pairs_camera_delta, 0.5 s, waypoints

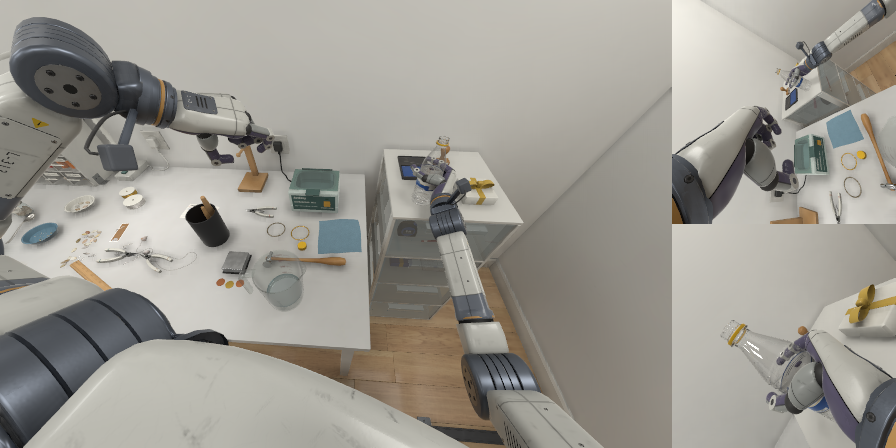R 266 -181 674, -51 -69 52, 86 -39 33, 35, tips 16 7 123, 22 66 127, 3 49 123, -12 56 120, -27 68 109. L -166 -126 422, 4 28 96, -94 33 -6, 27, tips 16 -18 107, 16 -77 108, 6 -44 74, -10 -40 66, -21 -39 60. Base. Camera 633, 0 -65 -76

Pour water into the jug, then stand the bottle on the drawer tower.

R: position x=+0 y=+1 z=+1 rotation rx=-0.2 ry=+0.1 rz=-0.1 grip=+61 thumb thumb_x=-1 thumb_y=-21 thumb_z=+0 index index_x=-1 index_y=+38 index_z=-3 middle middle_x=+1 middle_y=+58 middle_z=+2 ring ring_x=+0 ring_y=+51 ring_z=+2 little little_x=-1 little_y=+35 little_z=-6 | L: position x=+0 y=+0 z=+1 rotation rx=-0.5 ry=+0.0 rz=+0.1 grip=+1 thumb thumb_x=+0 thumb_y=+0 thumb_z=+0 middle middle_x=+0 middle_y=+0 middle_z=+0 ring ring_x=+0 ring_y=+0 ring_z=+0 little little_x=-1 little_y=+0 little_z=+0 | base forward=+0 left=+0 turn_left=+0.0
